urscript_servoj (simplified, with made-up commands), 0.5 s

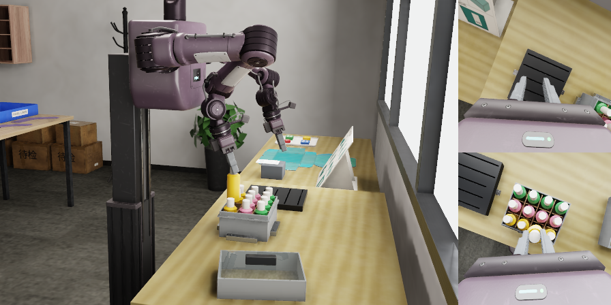R joints 96 6 -120 136 -67 -36 10, 262 -19 210, 30 15 -94, 44 -90 0, 23. L joints 98 93 -123 130 -57 -31 -42, 368 364 208, 32 10 -94, 33 -95 1, 35. Torso joints 930. Base. Camera 621 -1544 624, -23 95 -23, 97 24 2
right: servoj([1.6818, 0.1036, -2.0990, 2.3754, -1.1779, -0.6236, 0.1752])
right: rq_move(202)
left: servoj([1.7117, 1.6159, -2.1386, 2.2664, -0.9915, -0.5422, -0.7310])
left: rq_move(175)
set_torso([0.930])
set_base([0.000, 0.000, 0.0000])

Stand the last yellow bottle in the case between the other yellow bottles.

right: servoj([1.6071, 0.1075, -2.1884, 2.3008, -1.0895, -0.7182, 0.0711])
right: rq_move(213)
set_base([0.000, 0.000, 0.0004])
